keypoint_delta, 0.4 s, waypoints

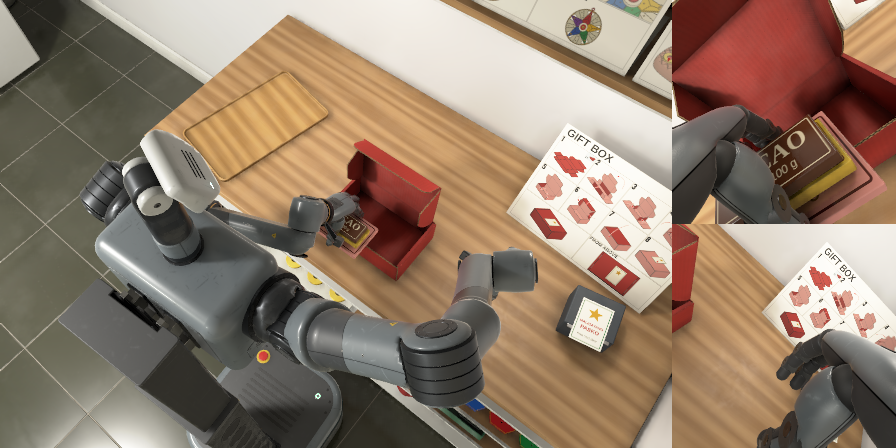R 313 1147 477, -10 98 -14, 58 17 80, 55, tips 17 11 124, 27 82 125, 6 83 124, -16 82 121. L -20 1301 703, 0 100 0, -63 0 -77, 96, tips 17 9 123, 29 -104 124, 6 -102 125, -18 -103 121. Base. Camera 2245, -3 88 48, 100 3 0

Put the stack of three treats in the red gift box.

R500500500503501503498499496t500500500i500500500m500500500r500500500 L545504503510500513490500489t501461503i501514504m500516500r500506501 B500500500
